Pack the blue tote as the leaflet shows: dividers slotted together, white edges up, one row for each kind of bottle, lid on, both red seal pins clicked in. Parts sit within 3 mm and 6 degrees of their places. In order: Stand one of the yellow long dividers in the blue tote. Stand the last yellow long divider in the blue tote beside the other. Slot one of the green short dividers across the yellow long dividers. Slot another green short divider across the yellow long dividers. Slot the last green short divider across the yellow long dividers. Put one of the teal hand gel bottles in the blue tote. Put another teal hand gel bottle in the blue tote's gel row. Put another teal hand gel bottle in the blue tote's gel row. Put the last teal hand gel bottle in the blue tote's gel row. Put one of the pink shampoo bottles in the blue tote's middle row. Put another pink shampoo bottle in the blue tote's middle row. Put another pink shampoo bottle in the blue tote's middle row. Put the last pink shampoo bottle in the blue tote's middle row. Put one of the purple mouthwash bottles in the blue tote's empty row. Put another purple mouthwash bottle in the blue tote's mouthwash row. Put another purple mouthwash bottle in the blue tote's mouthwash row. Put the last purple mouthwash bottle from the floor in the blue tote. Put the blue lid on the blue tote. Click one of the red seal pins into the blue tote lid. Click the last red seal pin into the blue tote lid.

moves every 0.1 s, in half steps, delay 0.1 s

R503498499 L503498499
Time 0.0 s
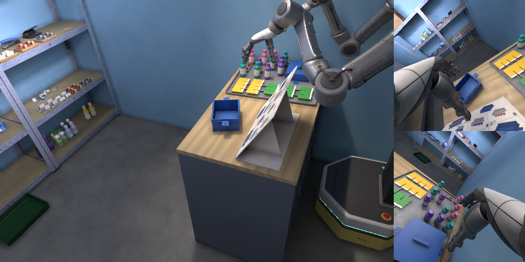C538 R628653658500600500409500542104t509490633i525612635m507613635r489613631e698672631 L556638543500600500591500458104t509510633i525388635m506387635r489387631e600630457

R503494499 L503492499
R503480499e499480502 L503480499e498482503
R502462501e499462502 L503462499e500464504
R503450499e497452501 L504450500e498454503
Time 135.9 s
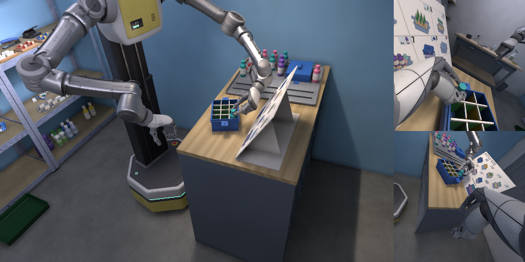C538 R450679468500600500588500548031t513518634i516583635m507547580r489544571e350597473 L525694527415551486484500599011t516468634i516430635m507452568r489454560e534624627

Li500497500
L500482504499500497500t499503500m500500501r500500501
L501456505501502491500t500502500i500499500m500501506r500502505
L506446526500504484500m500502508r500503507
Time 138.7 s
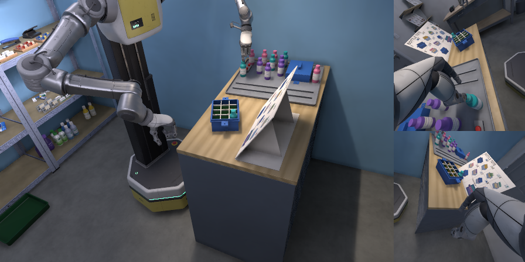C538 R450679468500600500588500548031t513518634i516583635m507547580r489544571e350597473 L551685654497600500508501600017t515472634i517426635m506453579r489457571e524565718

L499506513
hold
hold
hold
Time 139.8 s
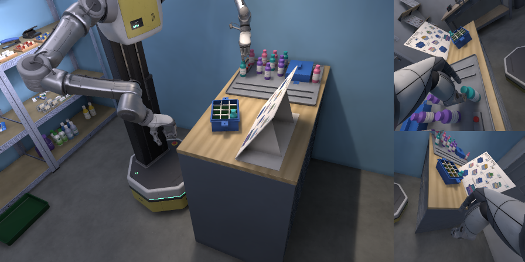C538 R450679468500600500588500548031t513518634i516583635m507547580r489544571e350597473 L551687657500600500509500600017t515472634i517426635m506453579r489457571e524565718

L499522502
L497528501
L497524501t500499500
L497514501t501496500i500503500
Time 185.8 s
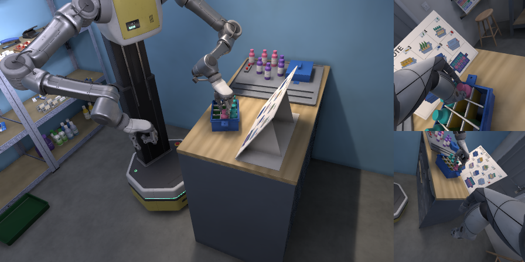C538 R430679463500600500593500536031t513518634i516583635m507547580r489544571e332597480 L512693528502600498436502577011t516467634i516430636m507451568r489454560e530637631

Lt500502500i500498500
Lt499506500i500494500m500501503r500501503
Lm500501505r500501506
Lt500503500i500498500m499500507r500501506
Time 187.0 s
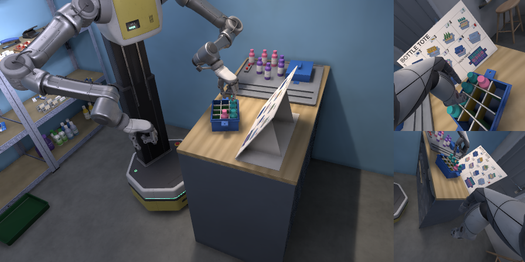C538 R430679463500600500593500536031t513518634i516583635m507547580r489544571e332597480 L522683546501600498418502558018t515472634i517426635m507453578r489457571e533635645

L550502602501472498500m500500502e505486584
L550502602501472498500e503482583
L547500603502472501500e499478582
L546500605502472501500e496474583
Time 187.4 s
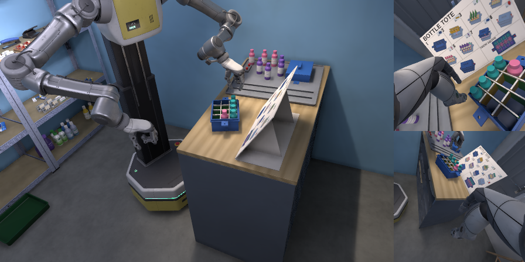C538 R430679463500600500593500536031t513518634i516583635m507547580r489544571e332597480 L532683568501600498408501540017t515472634i517426635m507453580r489457571e534631664

L546500605501472498500e495470580
L544502604501472498500e492466578
L542502605502472501500e491462576
L540500604502472501500e489456575
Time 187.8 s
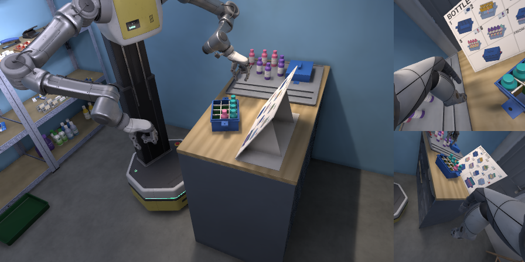C538 R431679463500600500593500536031t513518634i516583635m507547580r489544571e332597480 L542683590501600499402501520017t515472634i517426635m507453580r489457571e532623683

L537500604500472500500e487454571
L536500606501472498500e486448568
L536500606503472499500e486446564
L534498605502472501500e487440559
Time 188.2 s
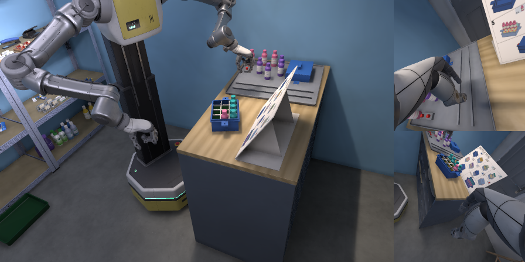C538 R431679463500600500593500536031t513518634i516583635m507547580r489544571e332597480 L550683613501600499400501499017t515472634i517426635m507453580r489457571e529611699

L533500604500472500500e486436557
L532500606501472498500e486434549
L531498607501472498500
L528498608502472501500
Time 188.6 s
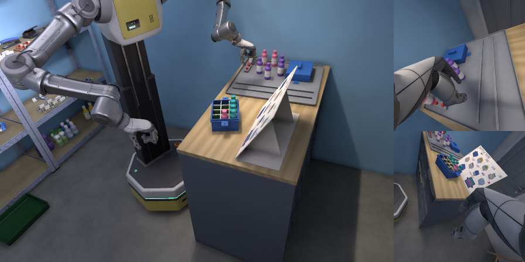C538 R431679463500600500593500536031t513518634i516583635m507547580r489544571e332597480 L557684635501600499402501478017t515472634i517426635m507453580r489457571e525596711

L526500607502472501500
L526500607501472498500e492428523
L525498609501472498500
L523498608502472501500
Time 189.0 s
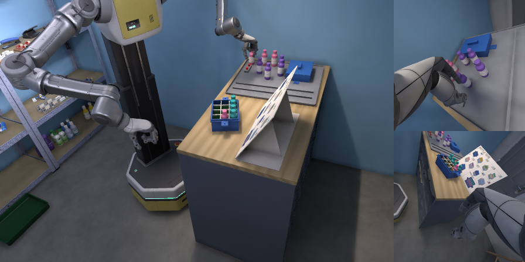C538 R431679463500600500593500536031t513518634i516583635m507547580r489544571e332597480 L563684658501600499409500458017t515472634i517426635m507453580r489457571e523579716

L522498607502472501500
L519500608501472498500
L518500605501474498500
L517502595502476501500e506456490
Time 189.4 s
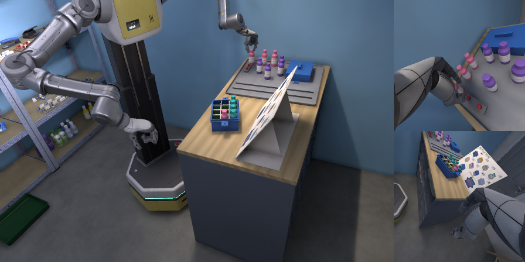C538 R431679463500600500593500536031t513518634i516583635m507547580r489544571e332597480 L568684681500600499420500441017t515472634i517426635m507453580r489457571e522566717

L515504582502478501500
L511510562500482500500
L504514541500486500500
L501508522503492499500
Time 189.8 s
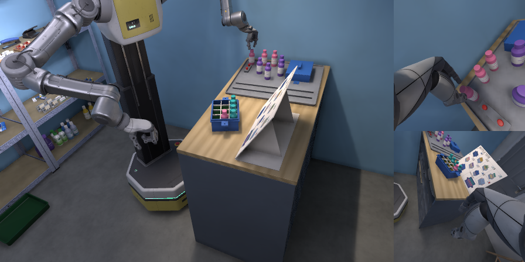C538 R431679463500600500593500536031t513518634i516583635m507547580r489544571e332597480 L571687695500600499428499430017t515472634i517426635m507453580r489457571e522563716

hold
hold
hold
hold
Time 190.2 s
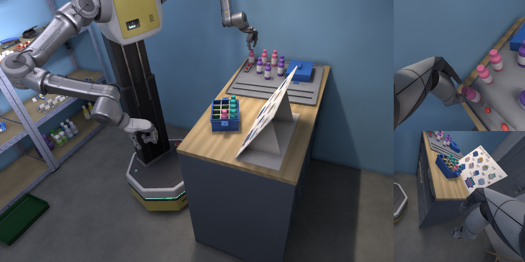C538 R431679463500600500593500536031t513518634i516583635m507547580r489544571e332597480 L571687696500600500429500429017t515472634i517426635m507453580r489457571e522564717

hold
L496498500
hold
hold
hold
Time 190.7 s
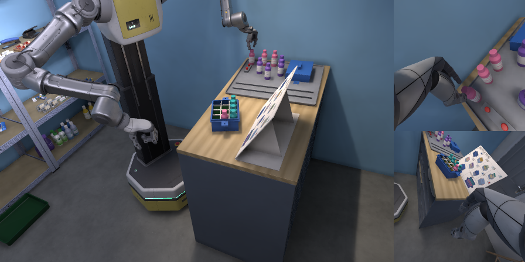C538 R431679463500600500593500536031t513518634i516583635m507547580r489544571e332597480 L571687696500600500429500429017t515472634i517426635m507453580r489457571e522564717

L498512499
L497524498
L496528500
L496524502t500498500i499501500
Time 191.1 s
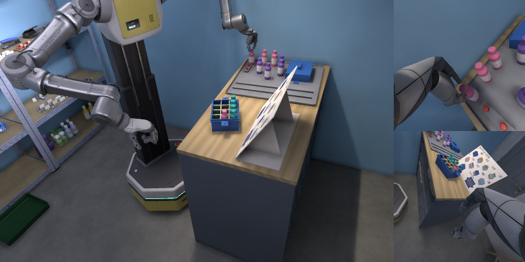C538 R431679463500600500593500536031t513518634i516583635m507547580r489544571e332597480 L571691695500600500429500429017t515472634i517426635m507453580r489457571e520570719

L496516502t501495500i500505500
L498506499t501495500
Lt501495500i500505500
Lt501496500i500505500
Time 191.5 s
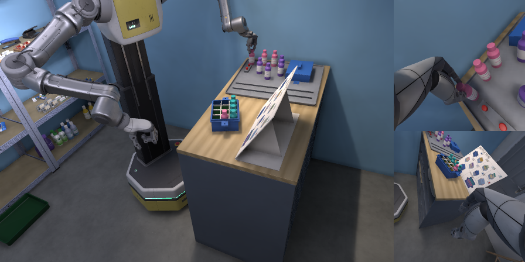C538 R431679463500600500593500536031t513518634i516583635m507547580r489544571e332597480 L571694695500600500429500429010t516468634i517430636m507453580r489457571e519574720

Lt501496500i500501500
Lt500495498i501506498
Lt501486495i502515495m500500497r500500497
L497496501t502478492i504524491
L498480499500508500500t502476491i504524491m500500496r500500497
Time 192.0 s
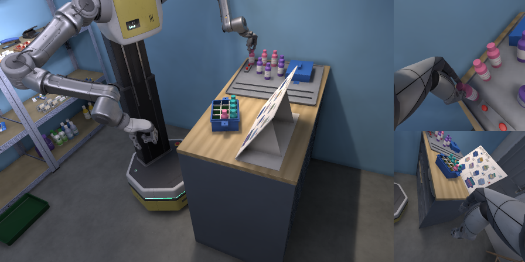C538 R431679463500600500593500536031t513518634i516583635m507547580r489544571e332597480 L571694695500600500429500429007t516465634i516432635m507453578r489457569e519574720

L498462496500518500500t502476491i504524491m500500497r500500497
L495452481498528499500t502476491m500500497r500500497
L491450463498536499500t502476491m500500497r500500497
L488462445499538502500t502476492m500500497r500499497
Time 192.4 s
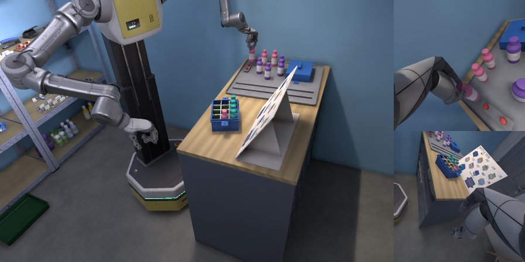C538 R431679463500600500593500536031t513518634i516583635m507547580r489544571e332597480 L570685691501600500417500444007t516465634i516433635m507452574r489457566e522560716

L487474430499538502500t502476492m500500497r500499497
L486482423500538500500t502476491m500500497r500499497
L487484419500538500500t502476491m500500497r500499497
L485486418498538499500t502477491m500500497
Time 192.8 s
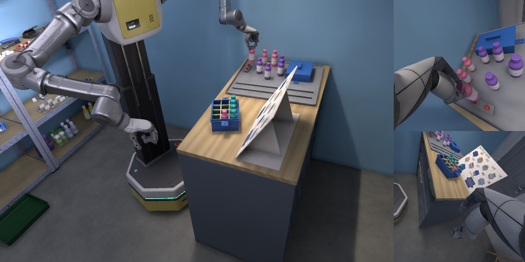C538 R431679463500600500593500536031t513518634i516583635m507547580r489544571e332597480 L568681675500600501405500470007t516465634i516432635m507452571r489455562e524559714

L485486418498540499500t502477491m500499497r500499499
L485486418499540502500t502477491r500498499
L485486418499538502500t502477491
L485486418498538499500t502477491
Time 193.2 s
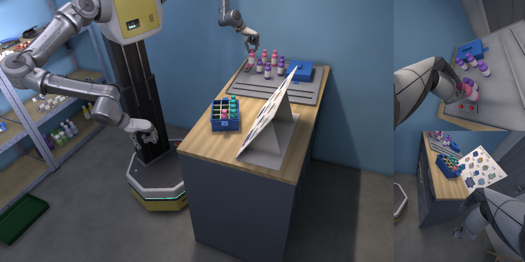C538 R431679463500600500593500536031t513518634i516583635m507547580r489544571e332597480 L565678657500600501400500499007t516465634i516432635m507451568r489453560e524563715

L482486418498538499500t502477491
L482486418497538501500t501477491
L480486419497538501500t501477491
L479486421497538501500t501477491
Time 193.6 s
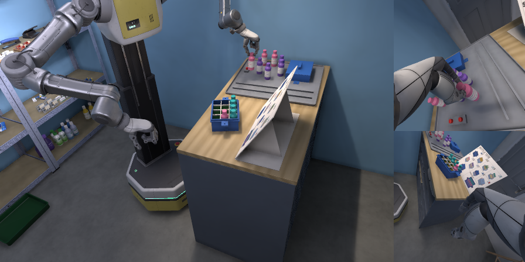C538 R431679463500600500593500536031t513518634i516583635m507547580r489544571e332597480 L561676639500600501404500527007t516465634i516432635m507451568r489453560e525570714

L479486421499538502500t501477491
L477484420500540500500t501477491e518528480
L474484421498540499500t501477491e519528479
L473486422497538501500t501477492e521526475
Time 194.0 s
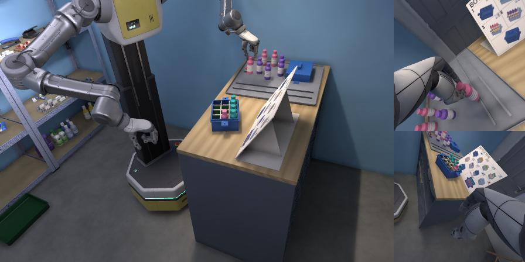C538 R431679463500600500593500536031t513518634i516583635m507547580r489544571e332597480 L557673621500600501416500554007t516465633i516432635m507451568r489453560e529576711

L471486426499538502500t501477492e519532474
L469486425500538500500t501477491e522534469
L468484424497538501500t501477491
L467484426497538501500t501477491
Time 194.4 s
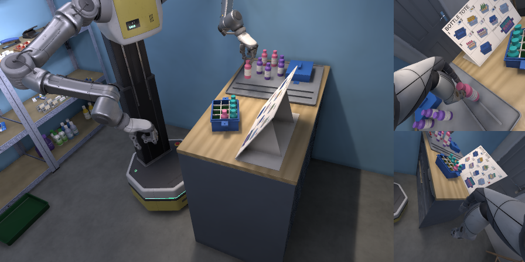C538 R431679463500600500593500536031t513518634i516583635m507547580r489544571e332597480 L551671605500600501435500576007t516465634i516432635m507451568r489453560e533583704

L464484426500538500500t501477491
L464486426500538500500t501477491
L464486426499538502500t501477492
L461484427499538502500t501477492
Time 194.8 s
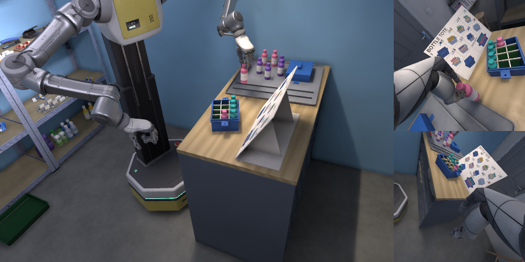C538 R431679463500600500593500536031t513518634i516583635m507547580r489544571e332597480 L543668588500600501459499591007t516465633i516432635m507451568r489453560e539589695

L458484428497538501500t501477492
L457484429497538501500t501477491
L456484431500540500500t501477491
L455484430500540500500t501477491
